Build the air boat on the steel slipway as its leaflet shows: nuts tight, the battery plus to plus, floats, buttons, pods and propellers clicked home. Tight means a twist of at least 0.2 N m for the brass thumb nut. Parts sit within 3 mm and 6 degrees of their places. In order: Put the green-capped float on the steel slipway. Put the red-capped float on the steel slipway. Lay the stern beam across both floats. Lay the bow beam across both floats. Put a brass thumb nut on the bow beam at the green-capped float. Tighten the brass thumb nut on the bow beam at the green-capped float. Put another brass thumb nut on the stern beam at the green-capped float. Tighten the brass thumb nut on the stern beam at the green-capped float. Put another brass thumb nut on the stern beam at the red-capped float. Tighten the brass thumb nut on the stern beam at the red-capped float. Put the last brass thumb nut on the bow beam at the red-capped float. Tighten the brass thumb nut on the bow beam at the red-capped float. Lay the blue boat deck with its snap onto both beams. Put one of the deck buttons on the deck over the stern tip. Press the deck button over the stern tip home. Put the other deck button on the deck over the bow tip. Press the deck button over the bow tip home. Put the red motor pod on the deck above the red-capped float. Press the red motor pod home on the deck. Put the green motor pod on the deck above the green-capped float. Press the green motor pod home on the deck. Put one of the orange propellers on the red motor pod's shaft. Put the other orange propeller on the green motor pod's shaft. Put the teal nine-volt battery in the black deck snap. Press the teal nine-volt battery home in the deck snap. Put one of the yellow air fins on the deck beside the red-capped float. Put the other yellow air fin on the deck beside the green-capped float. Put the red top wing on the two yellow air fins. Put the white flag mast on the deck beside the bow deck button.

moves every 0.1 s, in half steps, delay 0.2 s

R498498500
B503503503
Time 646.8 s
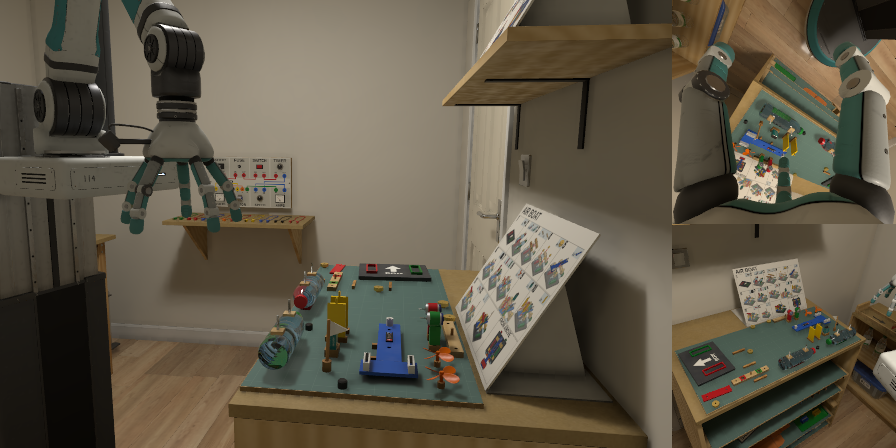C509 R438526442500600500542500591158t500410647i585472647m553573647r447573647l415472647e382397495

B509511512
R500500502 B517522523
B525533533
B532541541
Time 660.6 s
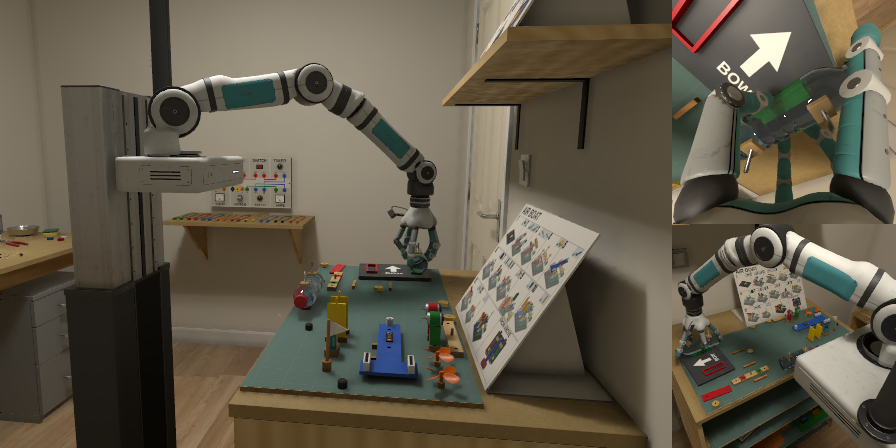C509 R562577608499600502600501493051t500467645i600468640m519527645r480528645l410471644e483457580

hold
hold
R496518498
R496510498
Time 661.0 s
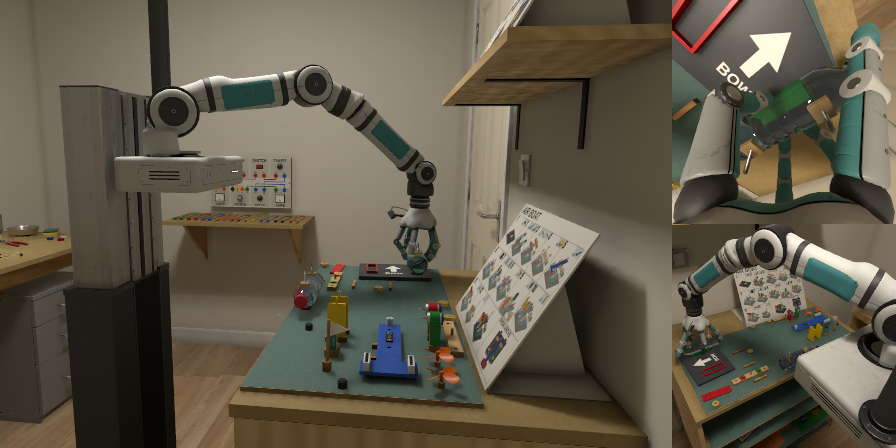C509 R562578608499600502600501493051t500467645i600468640m518528645r481528645l410471644e483458580

R496500498
R496494498
R496494498
R496494498
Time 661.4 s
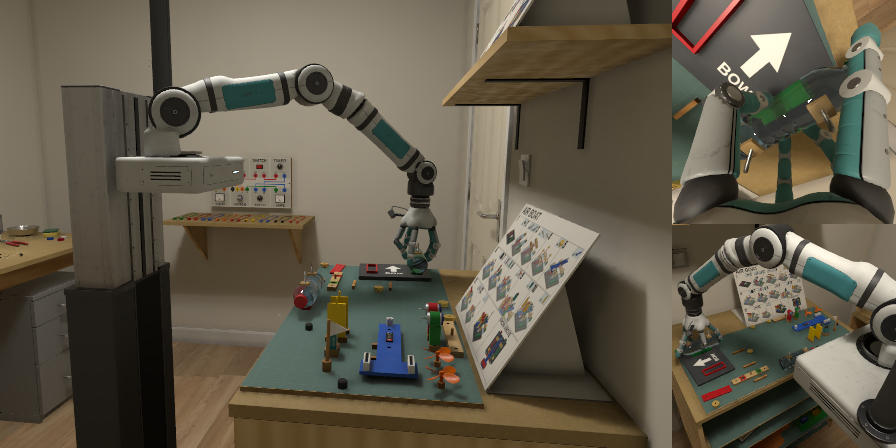C509 R562578608498600502600502493051t500467645i600468640m518528645r481528645l410471644e483457580

hold
R496494498
Rt500527486m488480490r513480490
Rt500509496m496493497r504493497
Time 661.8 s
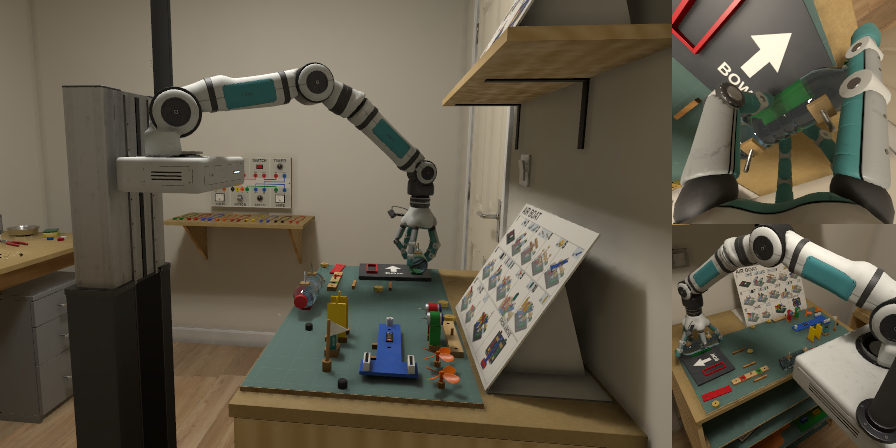C509 R562577608499600502600502493050t500467645i600468640m517528645r482528645l410471644e483457580

Rt500499500m501500500r499500500
hold
Rt500499500m501500500r500500499
Rm501500500
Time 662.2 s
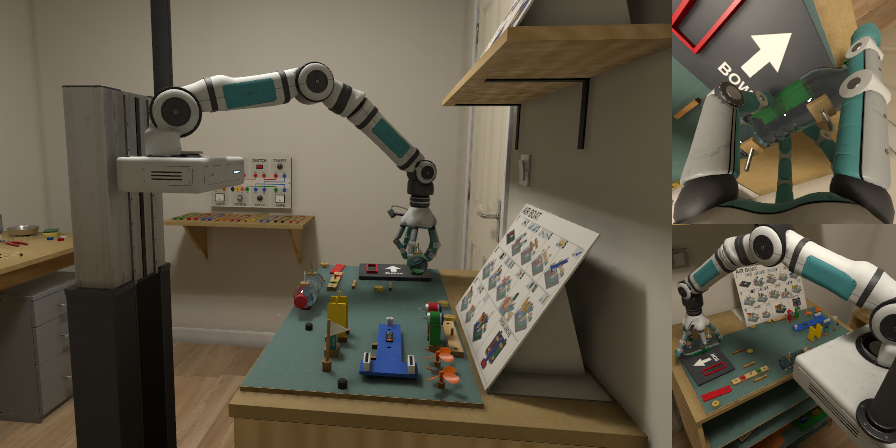C509 R562577608499600502600501493054t500465645i600468640m518529645r481530645l410471644e482456580

Rt500497500i501500499m502502500r498502500l498499499
Rt500493500i505498496m506506500r495505500l491497496
Rt500493501i508497494m507506501r493506501l487496493
Rt500494501i509497493m505504501r495504501l487496492
Ri508498493l488496491
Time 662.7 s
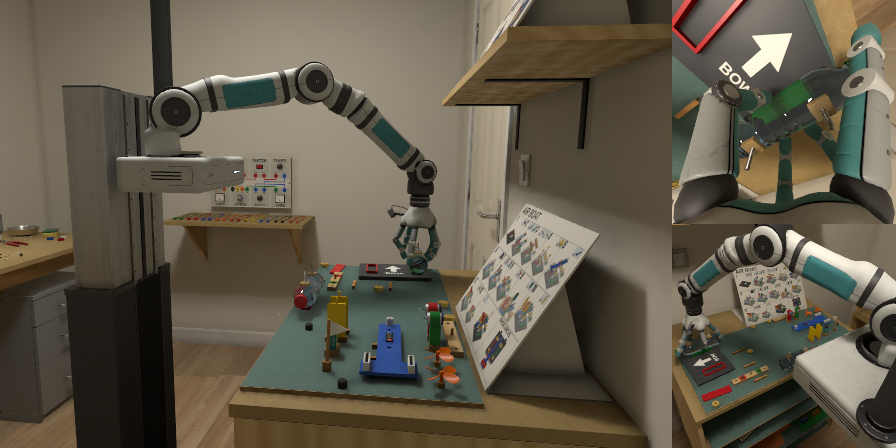C509 R562577608499600502600502493060t500462645i601467639m521532645r479532645l408470643e482456580

Rl489496491
Ri504499496
Ri502499498l495498496
hold
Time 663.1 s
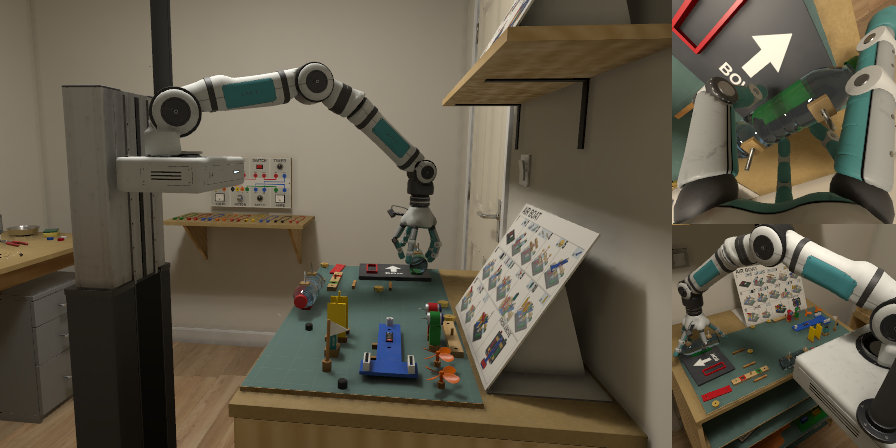C509 R562577608499600502600502493072t500456646i609465633m525536646r474536646l392465633e482456580

R498494498
R498478498i504499496
R498460498
R498452498
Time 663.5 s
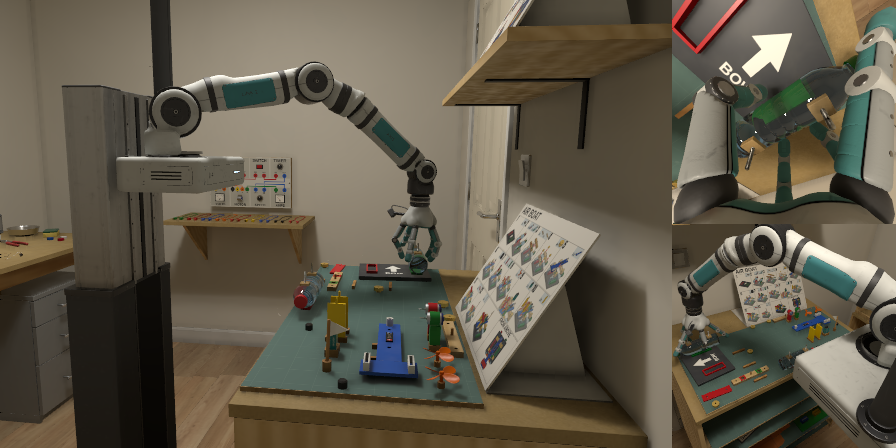C509 R562576608498600502600502493072t500456646i609465633m525536646r474536646l387463629e482456580

R496452498i502499498
R494452495
R487454489
R463460466500502500500i504499496
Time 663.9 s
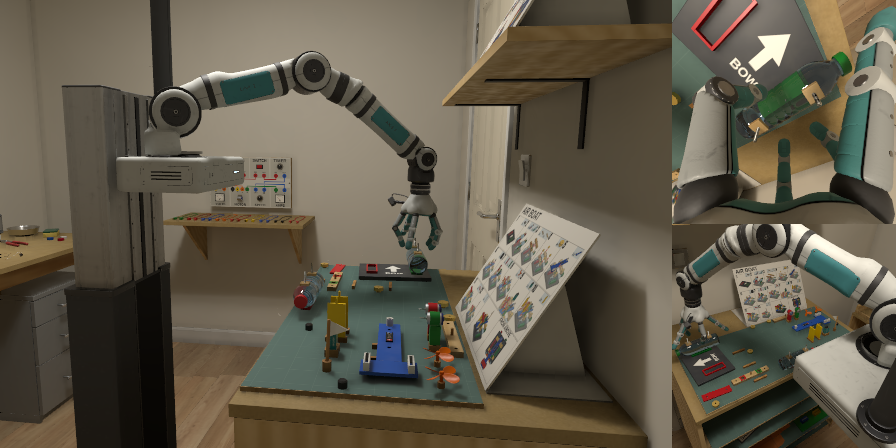C509 R562567608499600502600501493072t500456646i609465633m525536646r474536646l387463629e481450579

R436468439
R414478418500502500500m501500500
R403486409
R400492405498502500500
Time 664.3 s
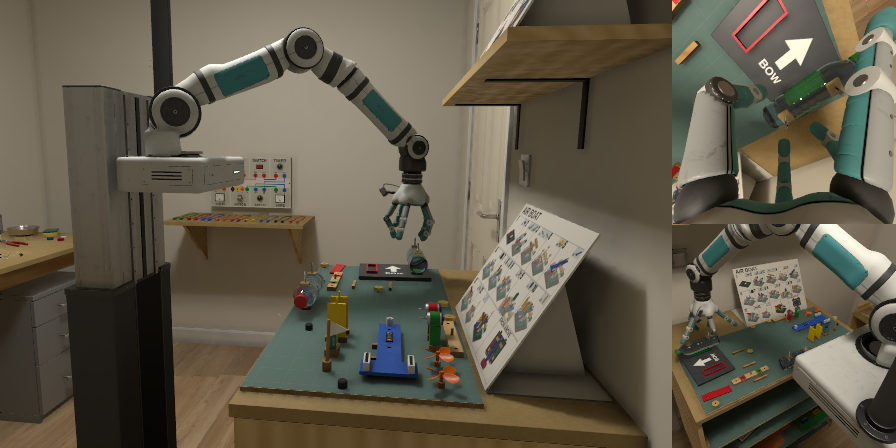C509 R552559599499600502600501492072t500456646i609465633m525536646r474536646l387463629e476436576

R400494405498504500500
R400496405
R400498405498502502500
R398500404498502502500
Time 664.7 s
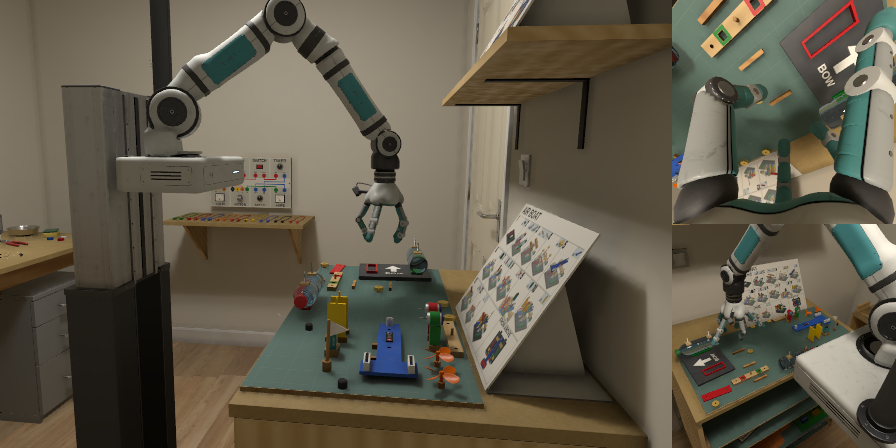C509 R530558578500600502600500490072t500456646i609465633m526536646r474536646l387463629e466419566

R400500405
R400500405498502500500
R402504405498504500500
R403508409
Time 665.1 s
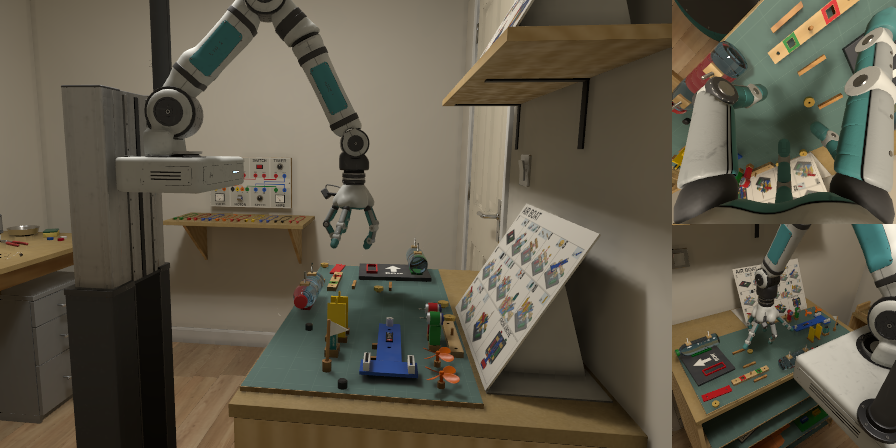C509 R509558558500600501599500489072t500456646i609465633m526536646r474536646l387463629e456409556

R410514416498502502500
R432520436
R456524457
R478516480
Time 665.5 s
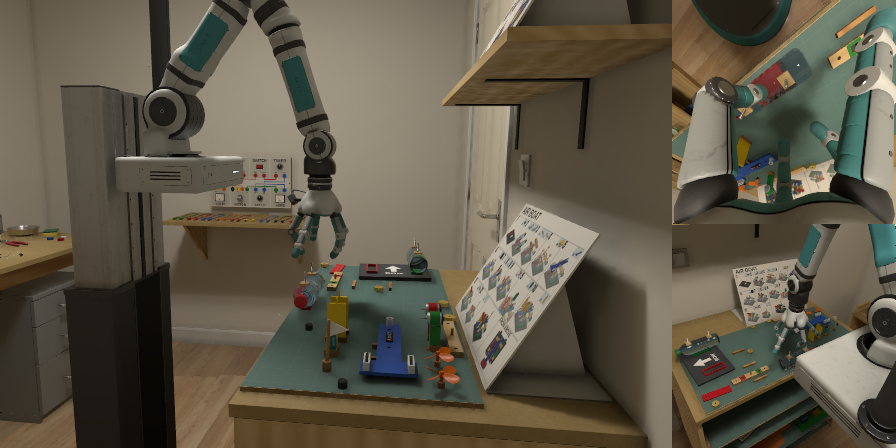C509 R488561539500600500599500487072t500456646i609465633m526536646r474536646l387463629e449404546

hold
hold
R498498500500502500500
hold
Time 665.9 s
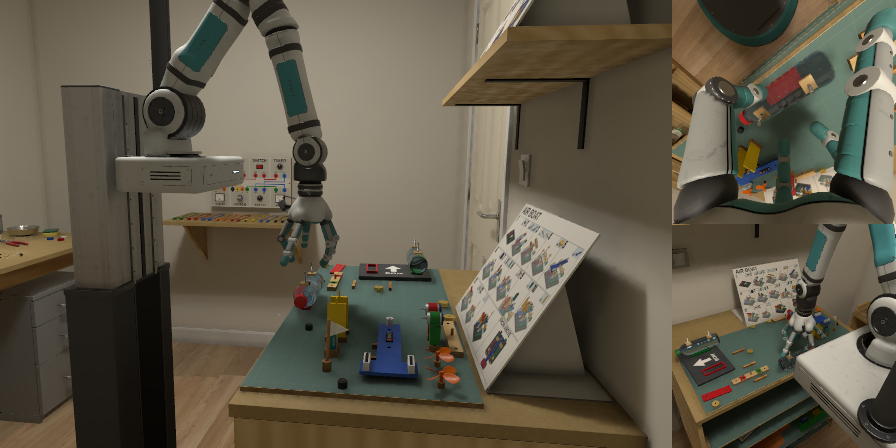C509 R485563536500600500599500487072t500456646i609465633m526536646r474536646l387463629e450405543

hold
R498522498
R500544498
R500552498500498500500
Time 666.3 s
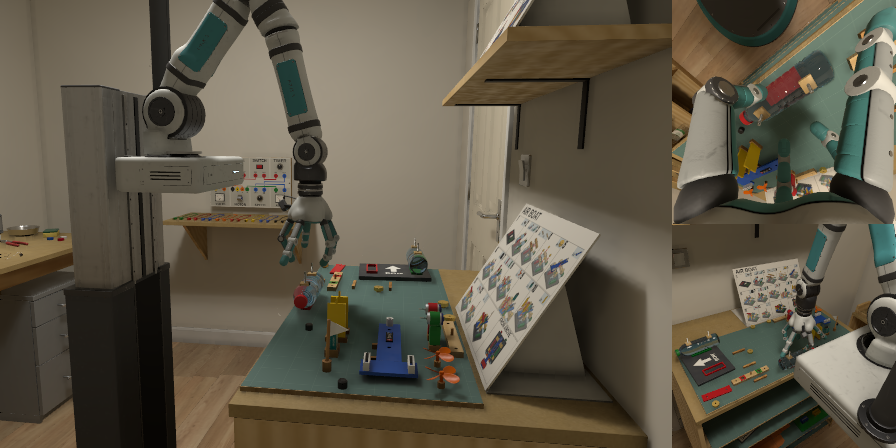C509 R485564536500600500599500486072t500456646i609465633m526536646r474536646l387463629e450405543

R500550498
R496542500
R496534500
R498526498
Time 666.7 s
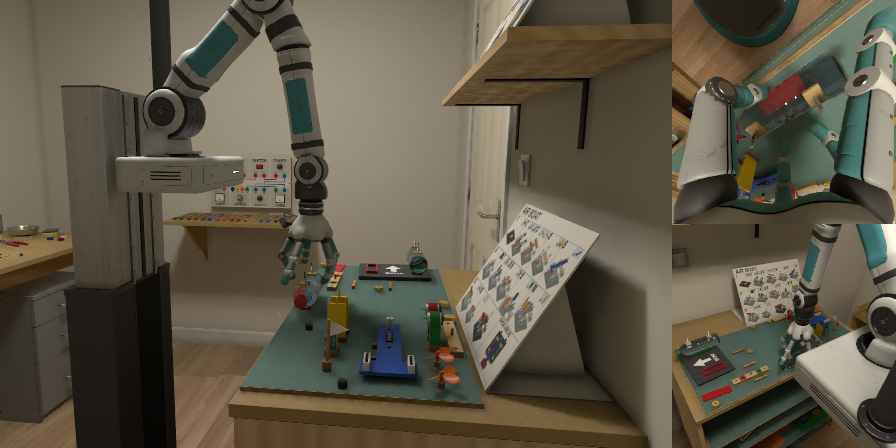C509 R485575536499600500599501487072t500456646i609465633m526536646r474536646l387463629e460413541

R498520498
R498512500
hold
R498498498
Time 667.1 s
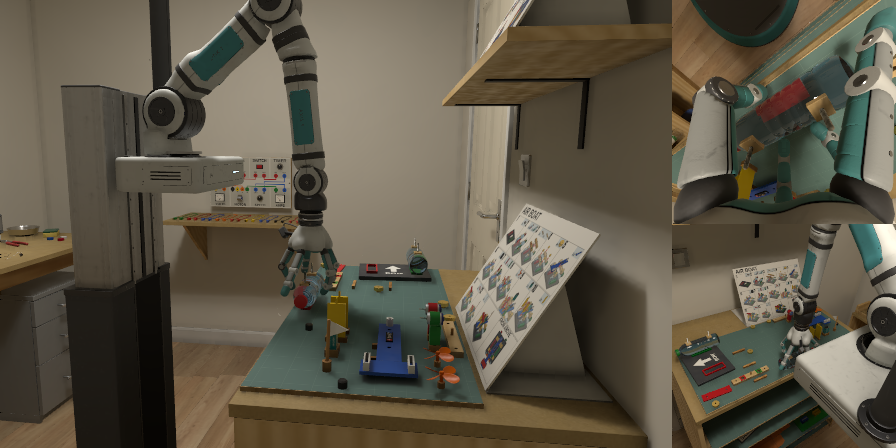C509 R485581536499600500599501487072t500456646i609465633m526536646r474536646l387463629e465418540

hold
Rt500501500i504498496m499499500r500499500
Rt500504500m497497500r502497500
hold
Rt500504500m497497500r502497500
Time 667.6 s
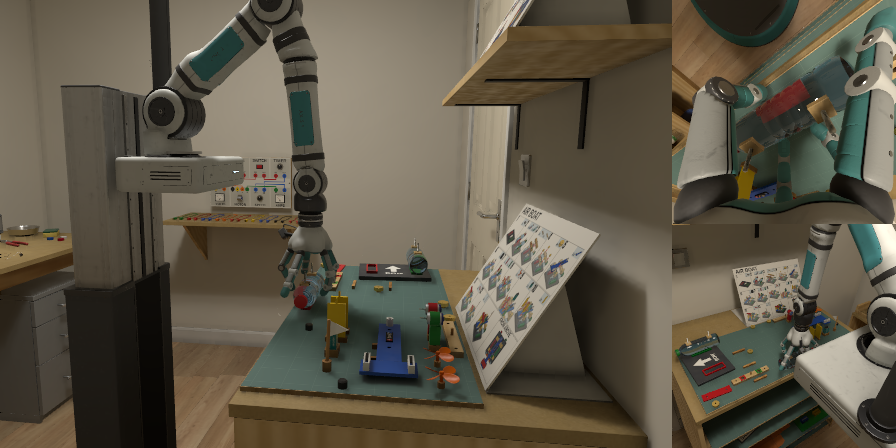C509 R485581536500600500599500487072t500456646i609465633m526535646r474536646l387463629e465419540

R498498500t500504500m498497500r502497500
Rt500504500m498497500r502497500
Rt500504500m498497500
Rt500504500m498497500r502497500
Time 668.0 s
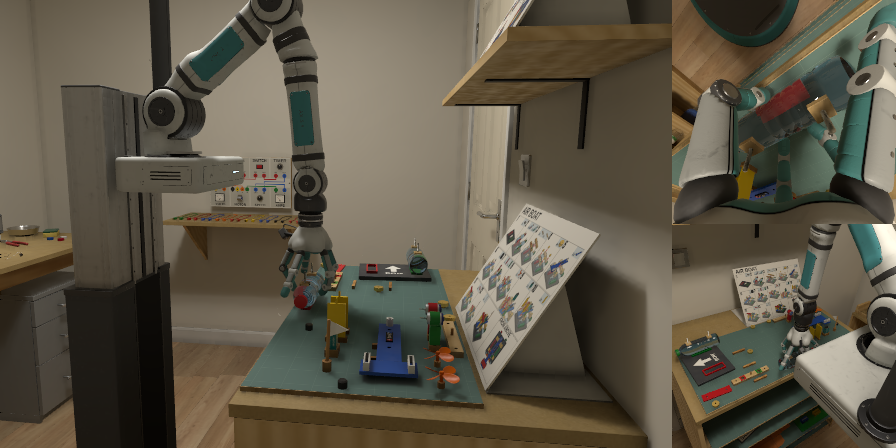C509 R485581536500600500599500487063t500461646i610464632m523532646r476532646l387463629e465419540

Rt500499500m501500500
Rr500500501
Rt500514495i501500499m493490496r506491497l501501501
Rt500529487i498501501m485479490r514481490l504502504
R498496500t500537478i495502504m480473483r519473483l507502506
R498484500500498498500t500535479i494502505m482473484l506502505
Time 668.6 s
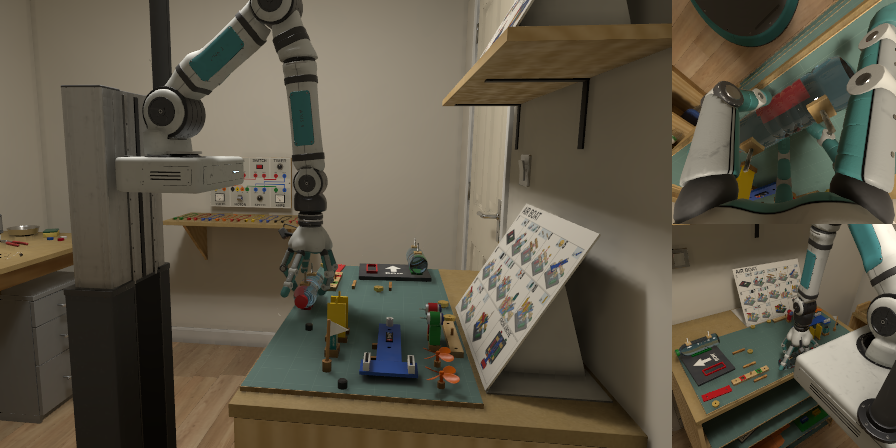C509 R485581536500600500599500487057t500464646i610464632m522530646r479530646l388463630e465419540

R502472504500492498500i496501503m483471483r516474485l506502505
R510468521500470500500i498501501l506502505
R520470540500446502500l506502505
R530478556500430500500
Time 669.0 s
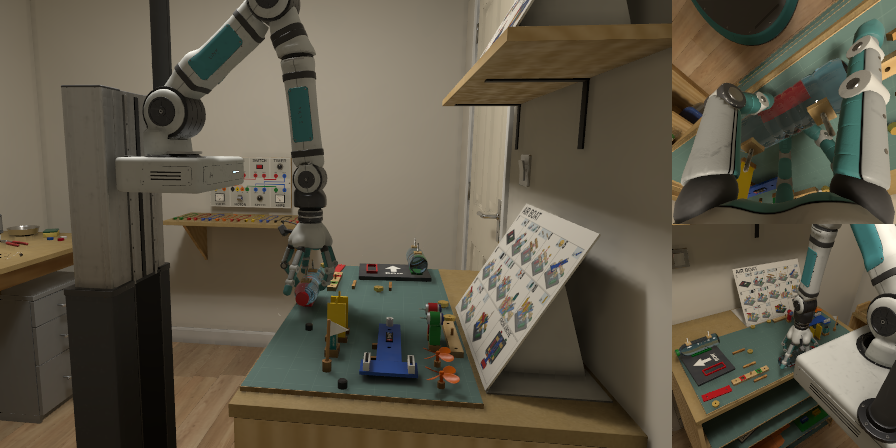C509 R485578536501600500599499490051t500468645i602467639m518529646r482528645l394466636e463416541

R533484564500422500500i502499499m484471484r515473485
R535490566500418500500
R535492566500418500500
R535494566502418500500m485470483
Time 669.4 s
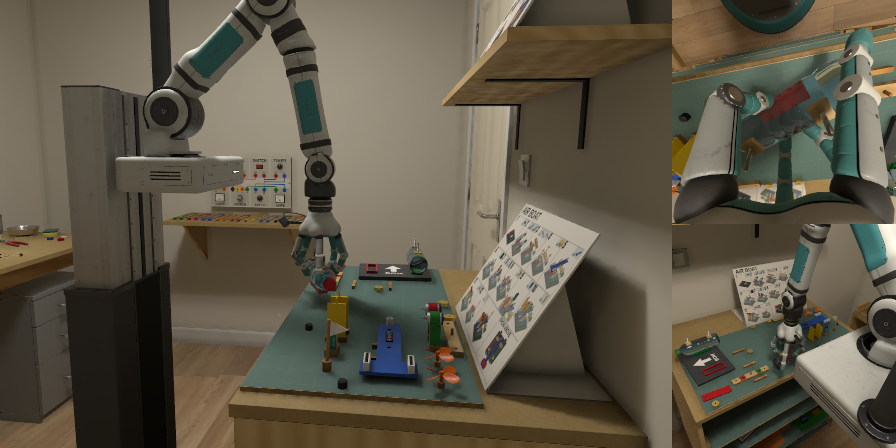C509 R491573547500600499593500538051t500468645i597469642m518529646r482528645l400468640e461413549

R535496566502418500500
R535496566500418500500
R535496566500418500500
R535496566502418500500m485470483r513473485
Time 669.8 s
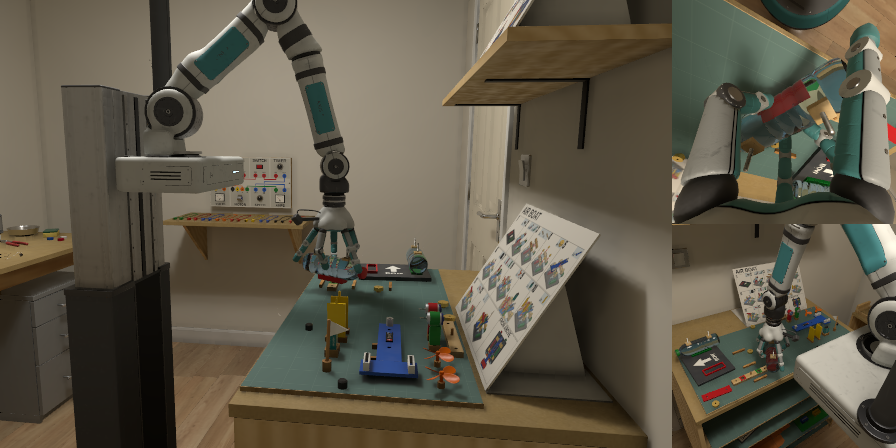C509 R500572562500600500552500585051t500467645i600468640m519529646r482528645l400468640e463415559

R535498566502418500500
R535496566500418500500
R535498566500418500500
R535498566502418498500
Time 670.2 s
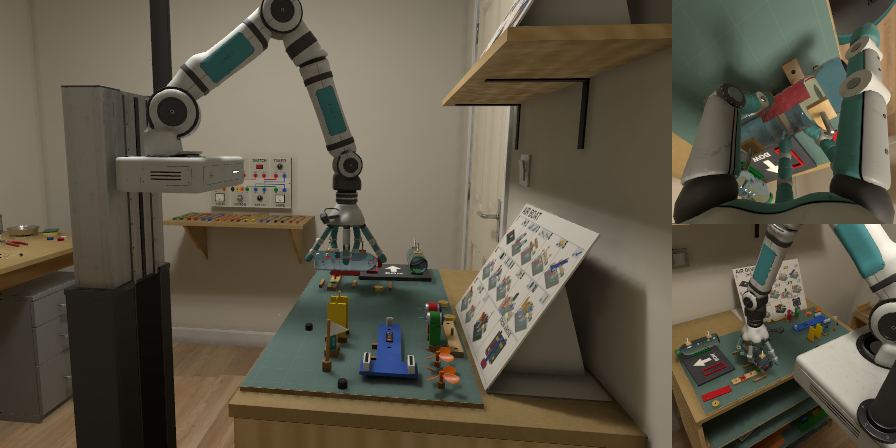C509 R508572577500600499492501600051t500467645i600467640m519529646r482528645l400468640e464418567

R533498564502418500500
R535496564502416500500m486469482r512472485
R535498566502416500500
R535498566500418498500
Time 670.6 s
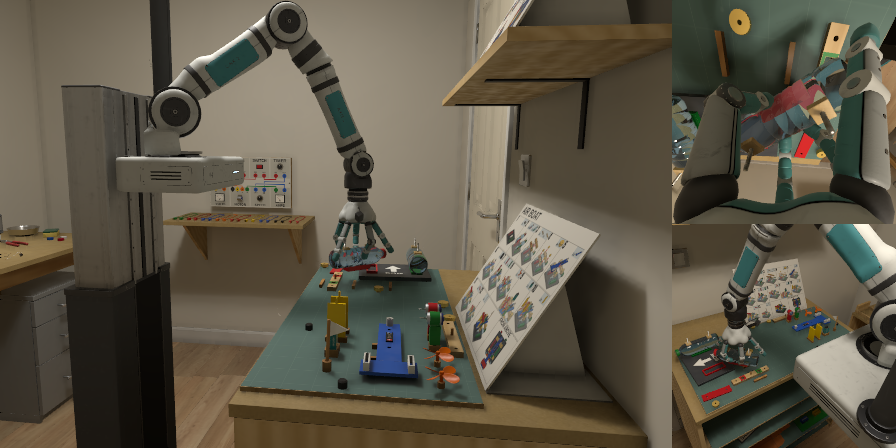C509 R517572592500600499435500576051t500467645i600467640m519529646r482528645l400468640e466422575

R532498562500424498500
R523502547502440500500
R517508530502460500500
R507506511500482500500
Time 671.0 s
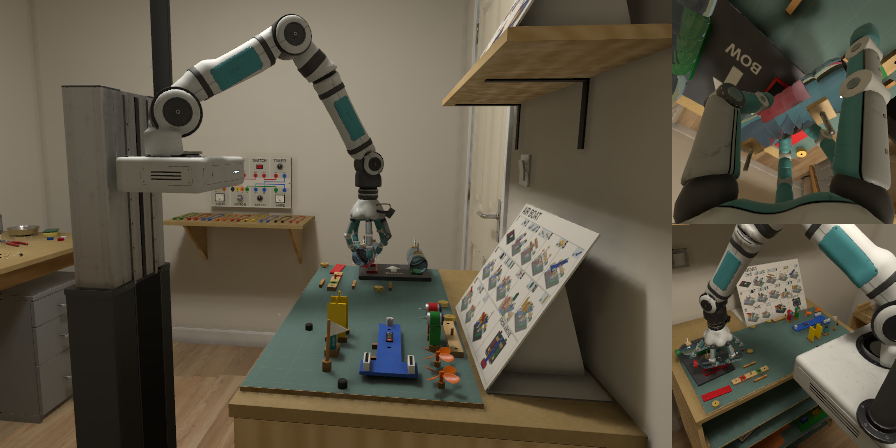C509 R525572607500600499403500525051t500467645i600467640m519528646r482528645l400468640e468428582

R502500502500496498500t500535479m487469483r511472486
R496498498502500498500
hold
hold
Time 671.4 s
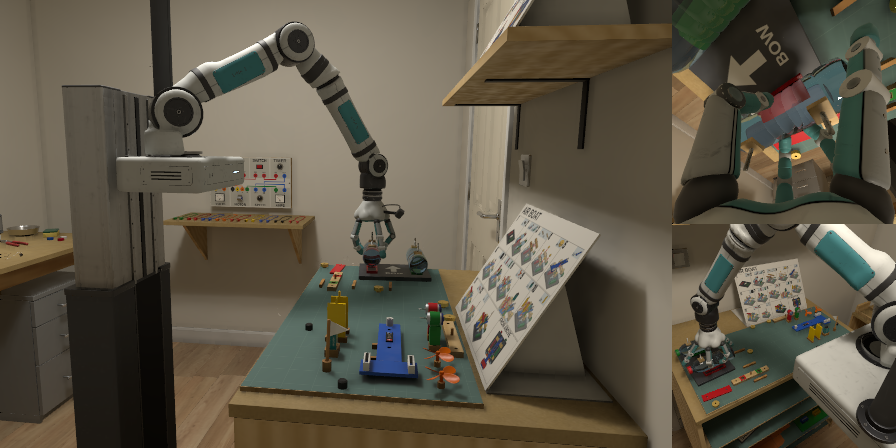C509 R527573611500600499400500507051t500467645i600467640m519528646r482528645l400468640e469431584

R500500500
R502504498502500498500
R500506498
R498506498502500500500
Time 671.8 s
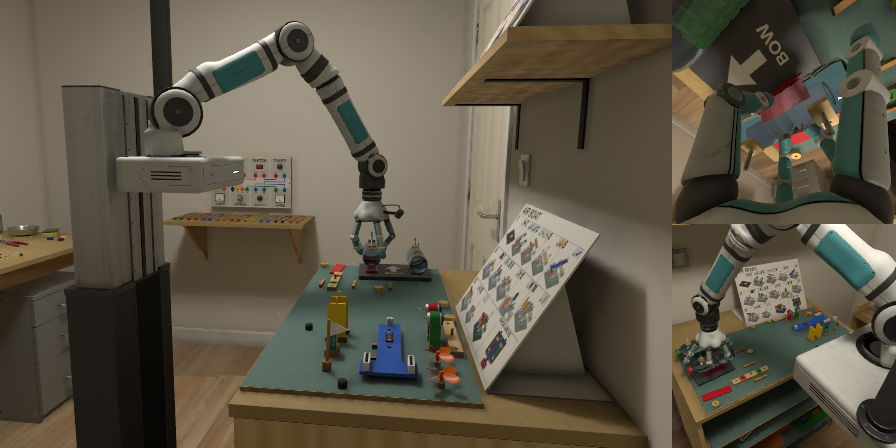C509 R527574611500600500400500507051t500467645i600467640m519528646r482528646l400468640e469431584

R498506498m488469483r510472486
R498506498
R498508498
R498510498
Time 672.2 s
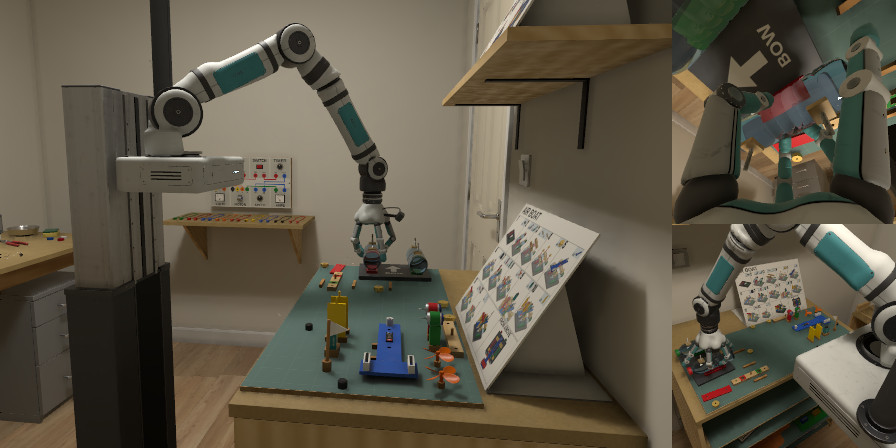C509 R528575611500600501400500506051t500467645i600467640m519528646r482528646l400468640e470432584

R498506498
hold
hold
R498510500m489468483r509472486
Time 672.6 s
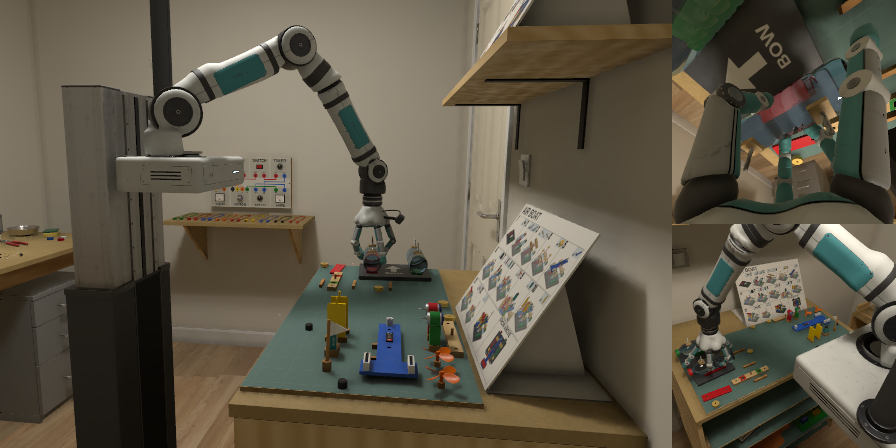C509 R528577611501600502400500506051t500467645i600467640m519528646r482528645l400468640e471433584

R498518500
R496524498
R498530498m482473484r516475485
R498530498
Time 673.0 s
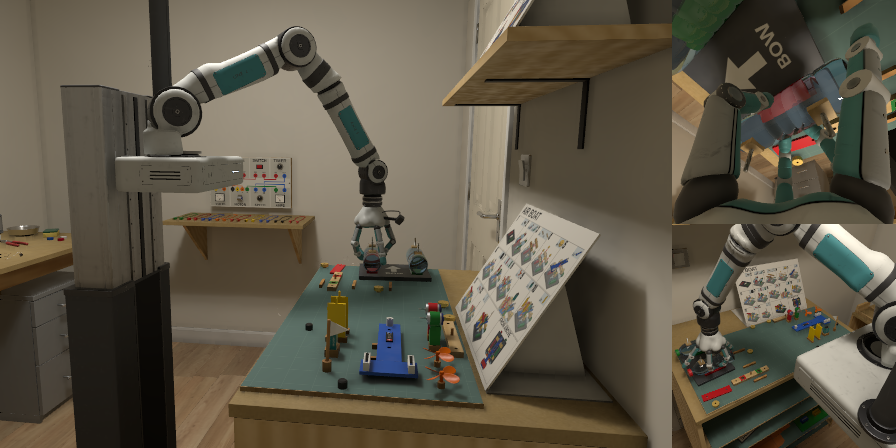C509 R528578611501600502400501507051t500467645i600467640m519528645r482528645l400468640e471434584

hold
hold
R496518498
R496508498
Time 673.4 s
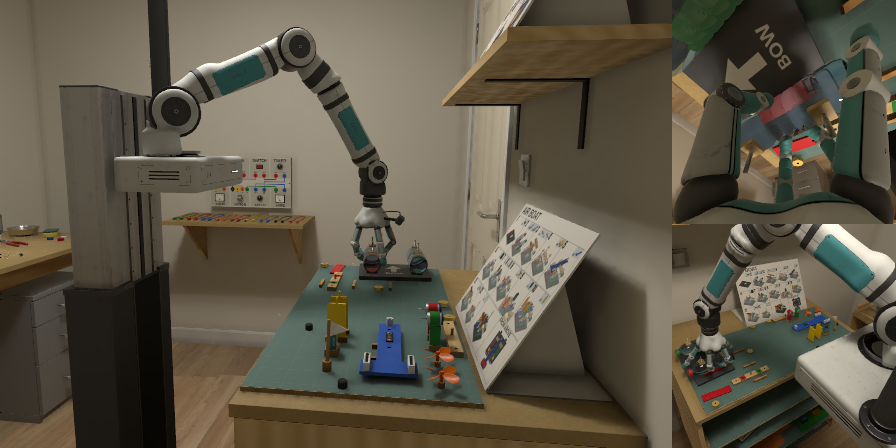C509 R528578611501600502400501507051t500468645i600467640m518529645r483529644l400468640e471435585

R496500498
R496494498
R496492498
hold
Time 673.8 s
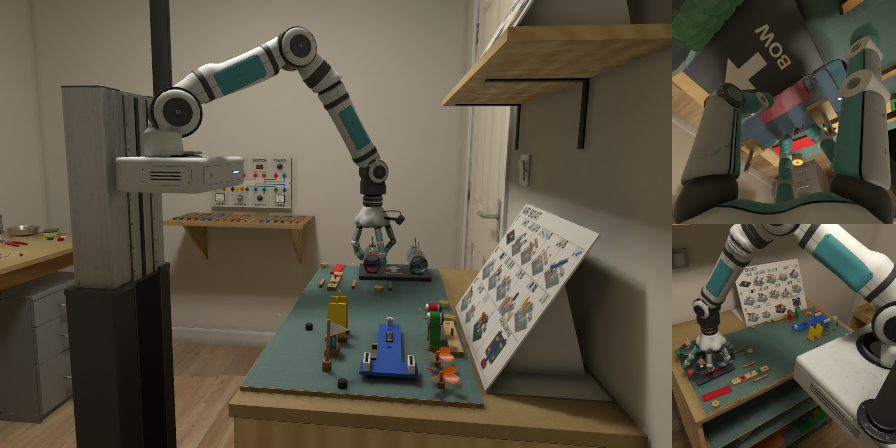C509 R528577611500600501400500507051t500468645i600467640m518529645r483529645l400468640e471434584

hold
Rt500519492m491485494r508486494
Rt500501500m500500501r500500501
Rt500499500m500501500r500501500
Rr499501500
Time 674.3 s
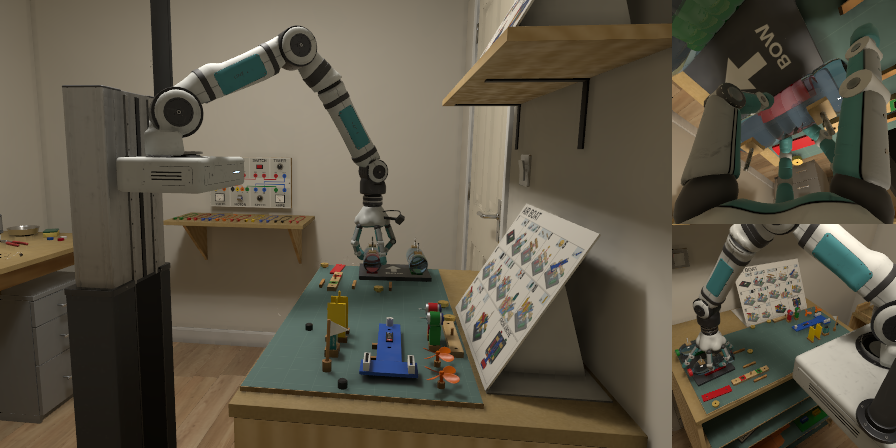C509 R528577611500600502400500506051t500468645i600467640m518529646r483528645l400468640e471433584

Rt500500499m500500499
Rt500500499m501500499r499501499
Rt500496500i501500499m504504500r497504500l499500499
Rt500491501i507498495m506505501r494506501l493498495
Ri510497492r494505501
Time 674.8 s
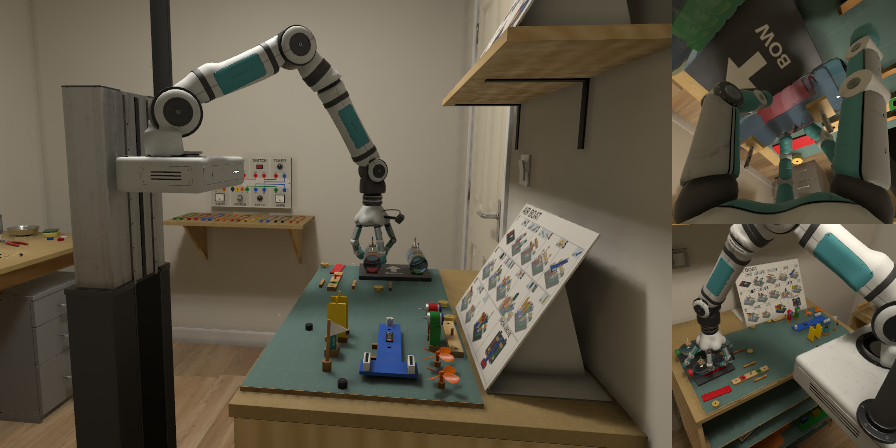C509 R528577611501600502400500507055t500465645i600467640m519531646r482530645l400468640e470433584

Rm504503501r495503501l492497493
Ri507498494m502501500l493498494
Ri505498496r498501501l494498494
Rl495498496
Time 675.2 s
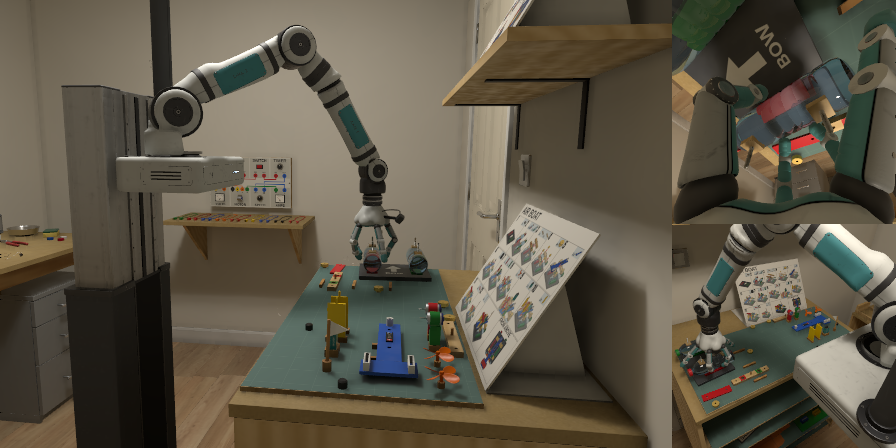C509 R528577611501600502400500507071t500456646i608465633m525536647r476535646l393465635e471433584

Rt500499500m501500500
Ri502500498
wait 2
R498482500i503499497
R498464500
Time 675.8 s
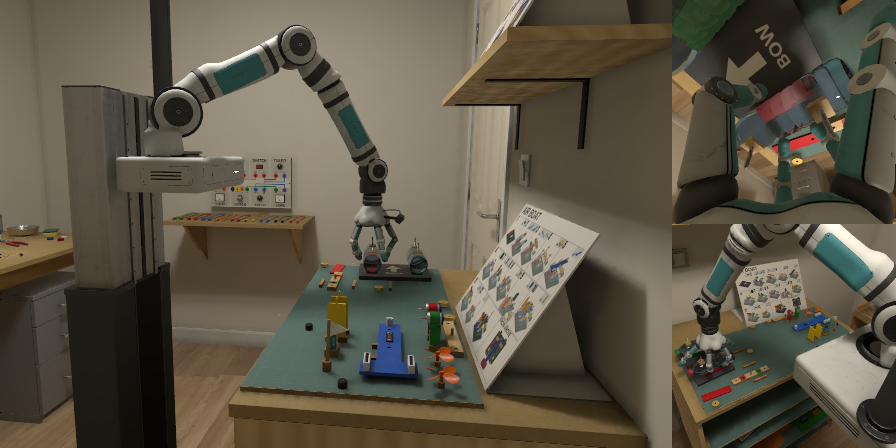C509 R528577611501600502400500507073t500455646i611464631m526535647r474536647l387463629e471433584

R498456498
R496456498
R498456498i502499498
R492458495
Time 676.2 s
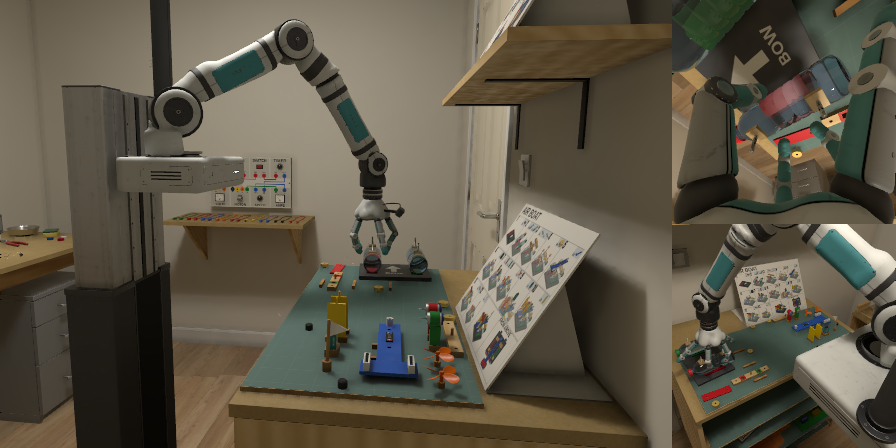C509 R528571611501600502400501507073t500455646i612464630m526535647r474536647l387463629e468429583

R472462481498502500500
R448466464498504500500i500500499
R423480449500506502500
R406494438500506502500
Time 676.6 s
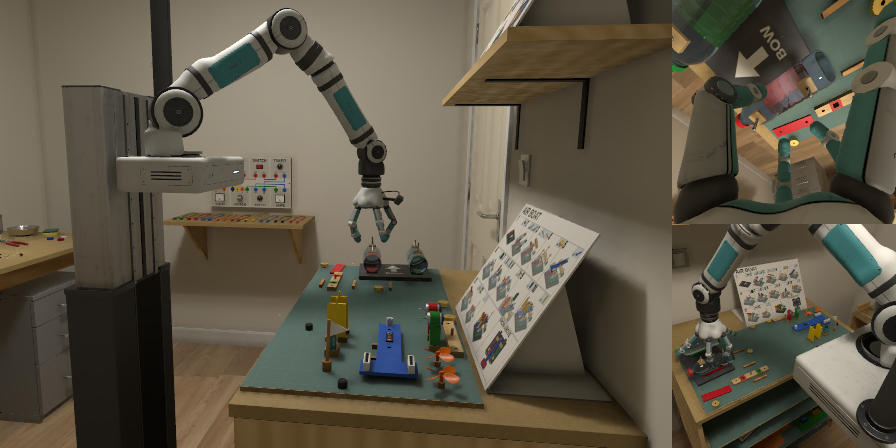C509 R525562609501600501400501507073t500455646i613463629m526535647r474536647l387463629e464422581

R408514438498506502500
R421530449498506500500i502499498
R451542469i502499498
R479548486
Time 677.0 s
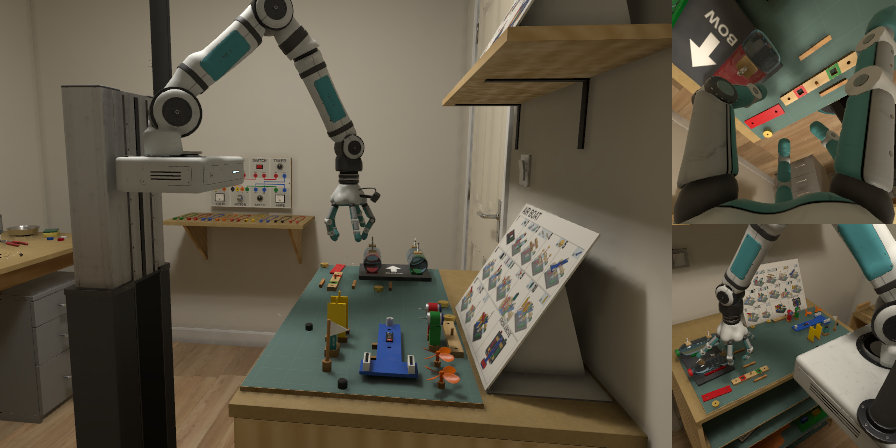C509 R507561597500600500401500512073t500455646i609465633m526535647r474536647l387463629e456413576

R494546495i504499496
R498538498
R498522498
hold
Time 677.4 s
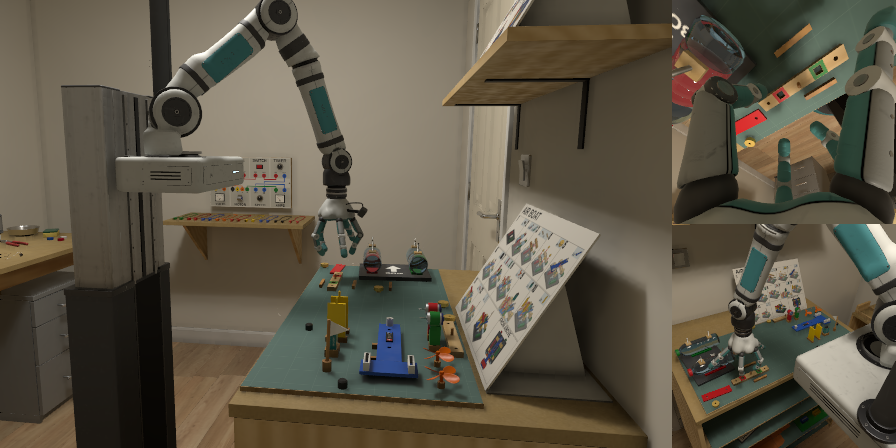C509 R501571594500600500401500513073t500455646i609465633m526536647r474536647l387463629e460417577

R498498500500500500500
hold
R498500498t500501500m499499500r501498500
R498516498t500505500m497496500r503495500
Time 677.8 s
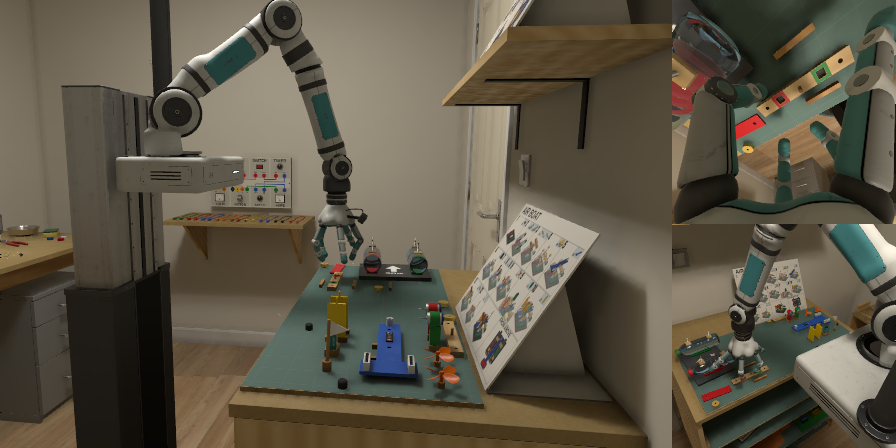C509 R501574593500600500401500513073t500455646i609465633m526536647r474536647l387463629e462419578

R498532498500502500500t500508500m495493500r505492500
R498538498t500510500m493491500r506491500
R498534498t500511500m493491500r507491500
R498530498t500510501m496494500r504495500
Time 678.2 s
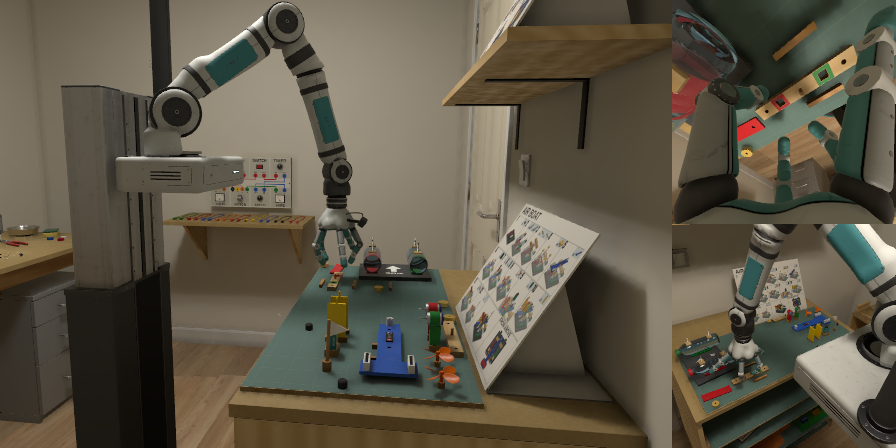C509 R501578593500600500401500514064t500460646i609465633m524532647r477532647l387463629e464422579

R496528498t500504501m497496500r504495500
R498522498t500502500m499499500r501499500
R498514500t500506497i503499497m496495498r504494498l501501501
R498512500t500502500i504499496m499499500r501498500l500501500
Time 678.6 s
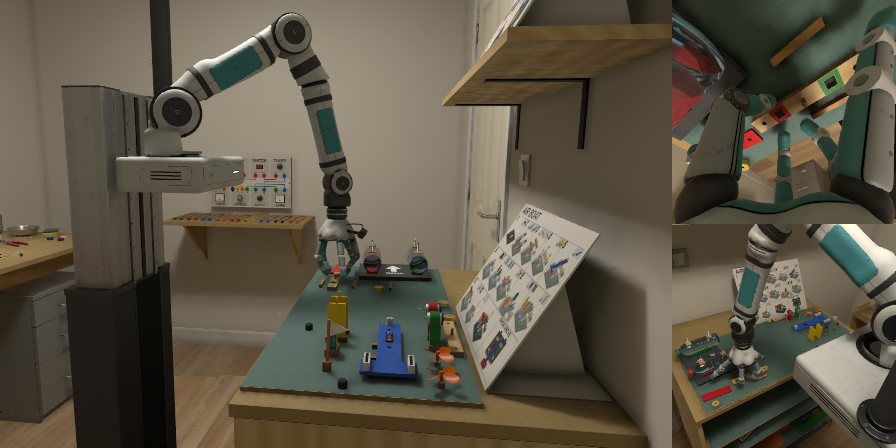C509 R501586593500600500401500514043t500471647i609465633m518524647r483524647l387463629e468427580

R498510498t500503499i503499497m498498499r502497499
R498506498t500506498i501500499m497495498r504495498l504501504
Rt500499500i504499496m500500501r500501500l499499499
Rt500497501i504499496m501501501l499499499
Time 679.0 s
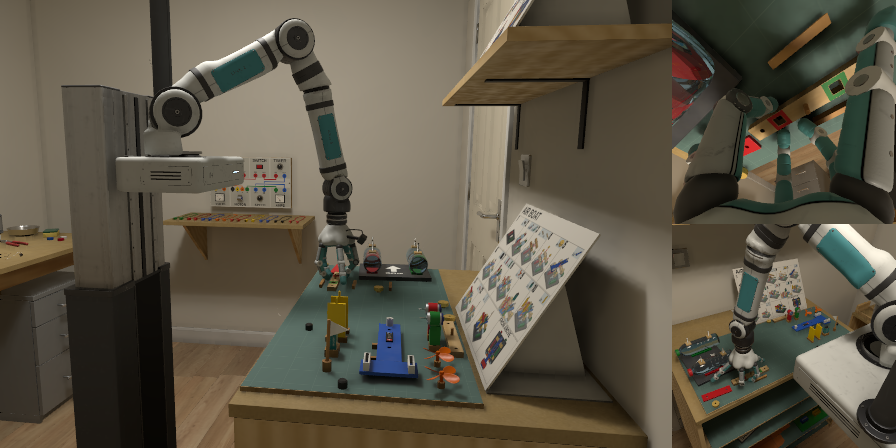C509 R501589593500600500401500514036t500474646i609465633m516522646r485521646l388464630e470430581

Ri504498496
Rt500500501i504498496m499499501r500499501
Rt500504500m497496500r502496500
hold
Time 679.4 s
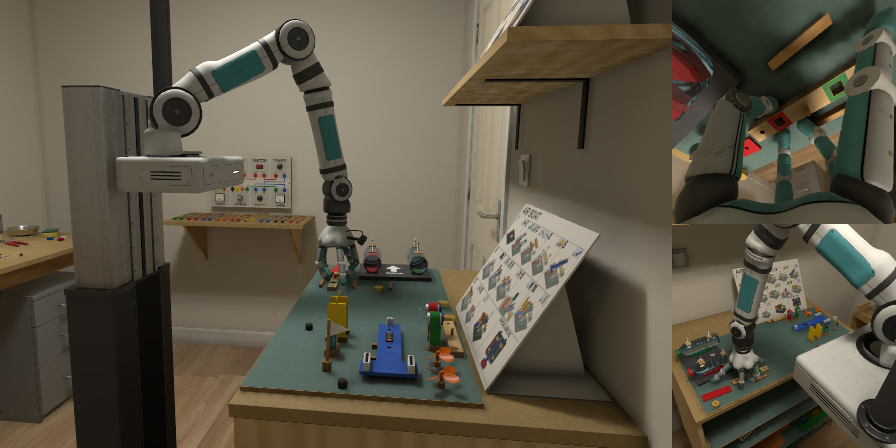C509 R501589593500600500401500514036t500474646i609465633m515521646r485521646l388464630e470430581

Rt500505500m496495500r503496500
Rt500504500m497496500r503496500
Rt500504500m497496500r503496500
Rt500499500m496495500r500500499
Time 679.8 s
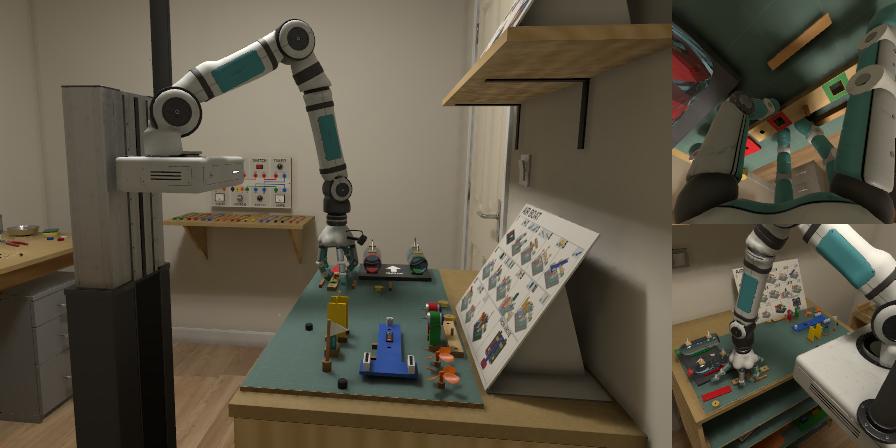C509 R501589593500600500401500514027t500478646i610464632m513517647r487517647l388464630e470430581

Rt500505497m497495497r503496497l499500499
Rt500514493i500501500m493490493r507490494l502501501
Rt500521488i497501503m490485489r510486491l505501504
R498496498t500522487i494502505m490485489r510485491l506502505
